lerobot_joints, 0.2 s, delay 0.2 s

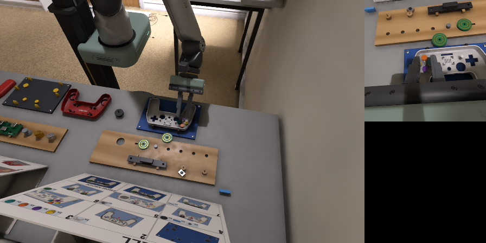R joints 38 35 14 124 -97 49 -31, 409 -349 59, 0 -74 -67, -100 1 0, 18. Torso joints 443. Base. Camera 489 -742 615, -11 54 -83, 98 20 0
{"j1.pos": 38.3, "j2.pos": 34.8, "j3.pos": 13.8, "j4.pos": 124.1, "j5.pos": -97.3, "j6.pos": 49.2, "j7.pos": -30.9, "grip.pos": 16, "t1.pos": 443.3, "forward.pos": 0.0, "left.pos": 0.0, "turn_left.pos": 0.0}

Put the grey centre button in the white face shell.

{"j1.pos": 42.7, "j2.pos": 34.3, "j3.pos": 13.5, "j4.pos": 118.7, "j5.pos": -86.6, "j6.pos": 51.8, "j7.pos": -37.3, "grip.pos": 20, "t1.pos": 442.6, "forward.pos": 0.0, "left.pos": 0.0, "turn_left.pos": 0.0}
